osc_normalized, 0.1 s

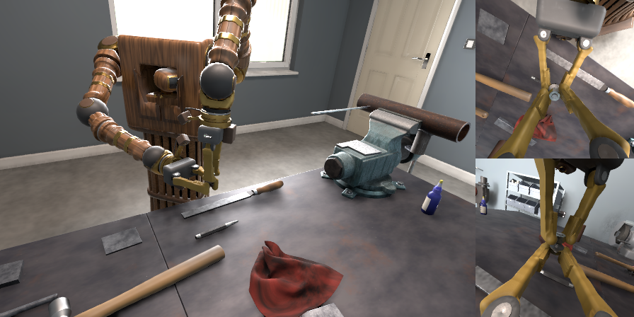R 484 325 99, 40 92 2, 92 -40 3, 15. L 484 331 135, 5 -3 -100, -100 -4 -5, 16. Camera 1008 524 457, -87 -22 -45, -27 96 6

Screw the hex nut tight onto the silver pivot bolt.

[0.000, 0.000, 0.000, 0.000, 0.000, 0.000, 1.00, 0.000, -0.003, -0.001, 0.020, -0.010, -0.342, 0.71]
